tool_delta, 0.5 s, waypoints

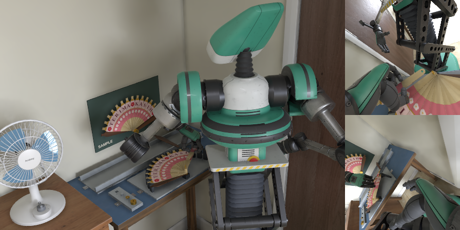R 310 907 1487, -95 23 -20, -5 52 85, 96, tips 15 -12 123, 21 106 124, 4 106 125, -13 107 122, -28 104 102. L 41 935 1576, 0 100 -1, -94 0 34, 9, tips 17 -29 107, 18 -63 109, 7 -44 69, -10 -41 61, -22 -40 55. Base. Camera 1015, -2 42 91, 100 6 0

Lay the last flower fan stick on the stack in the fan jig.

R500500500500500500500i500500500r500500500 L521493506501501509497t500498499i500504499m500500500r500500501l500500501 B500500500
